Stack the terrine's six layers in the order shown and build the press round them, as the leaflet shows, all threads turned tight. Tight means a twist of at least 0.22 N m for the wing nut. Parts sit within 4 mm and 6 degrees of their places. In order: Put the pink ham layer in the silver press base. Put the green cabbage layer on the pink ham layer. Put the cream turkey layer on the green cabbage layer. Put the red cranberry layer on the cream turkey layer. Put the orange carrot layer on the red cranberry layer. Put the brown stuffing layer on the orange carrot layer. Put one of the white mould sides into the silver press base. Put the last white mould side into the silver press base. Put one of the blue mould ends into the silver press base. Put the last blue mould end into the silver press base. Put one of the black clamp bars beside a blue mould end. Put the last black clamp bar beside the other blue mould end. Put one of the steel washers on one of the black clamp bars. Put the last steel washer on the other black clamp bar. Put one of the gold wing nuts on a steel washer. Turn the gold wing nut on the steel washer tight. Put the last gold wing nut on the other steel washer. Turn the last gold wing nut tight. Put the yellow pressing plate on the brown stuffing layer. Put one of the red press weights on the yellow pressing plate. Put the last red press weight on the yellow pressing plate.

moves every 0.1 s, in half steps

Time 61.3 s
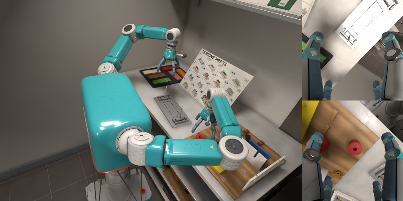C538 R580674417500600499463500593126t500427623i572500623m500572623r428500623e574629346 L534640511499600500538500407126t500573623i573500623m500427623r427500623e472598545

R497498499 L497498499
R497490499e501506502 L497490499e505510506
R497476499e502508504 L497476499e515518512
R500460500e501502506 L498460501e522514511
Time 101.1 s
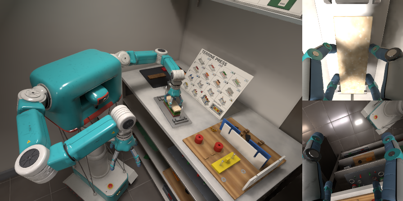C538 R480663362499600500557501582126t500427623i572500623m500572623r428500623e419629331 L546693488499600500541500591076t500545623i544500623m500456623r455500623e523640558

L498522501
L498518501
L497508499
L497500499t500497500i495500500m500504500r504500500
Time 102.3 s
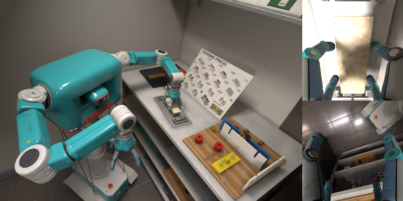C538 R480663362499600500557501582126t500427623i572500623m500572623r428500623e419629331 L545696488499600500541500591089t500552623i551500623m500449623r449500623e523642557

hold
L498494501
L499478503
L497460508
L484452535
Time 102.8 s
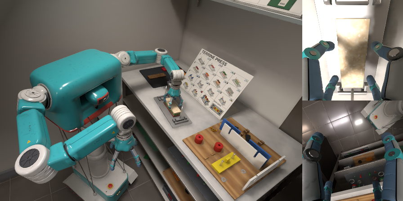C538 R480663362499600500557501582126t500427623i572500623m500572623r428500623e419629331 L545691490499600500541500591089t500551623i551500623m500449623r449500623e523639558

L471452566
L465456585
L466460587
L467462582501502502500
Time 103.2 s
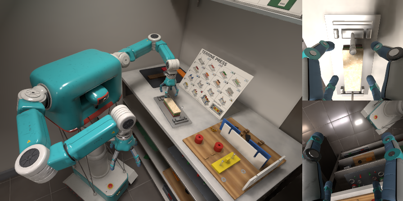C538 R480663363499600500557501582126t500427623i572500623m500572623r428500623e419629331 L538682507499600500541501591089t500551623i551500623m500449623r449500623e511619572

L471462575e417326504
L474462576e413344484
L477458588502500499500e402376485
L478456603e397406487
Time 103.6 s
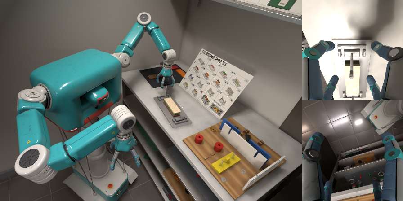C538 R480663362499600500557501582126t500427623i572500623m500572623r428500623e419630331 L532674525499600500541500591089t500551623i551500623m500449623r449500623e492586570

L482452610
L486452613
L493452614e422482510
L497454614e437502521
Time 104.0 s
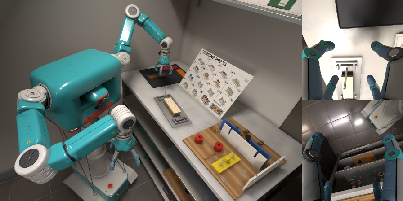C538 R480663362499600500557500582126t500427623i572500623m500572623r428500623e419629331 L530664549499600500541500591089t500551623i551500623m500449623r449500623e472576570

L497460605e449514524
L498466593e459534534
L499486564e475536531
L498508535
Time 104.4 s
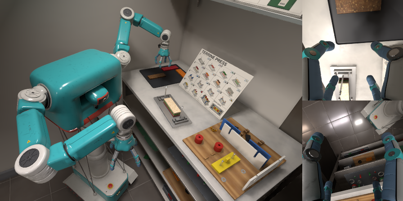C538 R480663363499600500557501582126t500427623i572500623m500572623r428500623e419630331 L530659565499600500541501591089t500551623i551500623m500449623r449500623e463581576

L498512514
hold
hold
hold
B502500498
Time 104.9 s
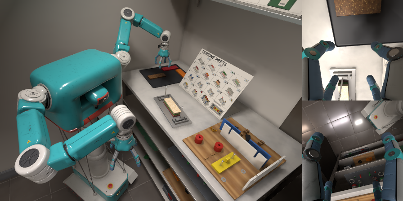C538 R480663363499600500557501582126t500427623i572500623m500572623r428500623e419630331 L530661567499600500541500591089t500551623i551500623m500449623r449500623e463582576

B511500488
B525499471
R504502494 L507498492 B539499454
L508498489 B549499443
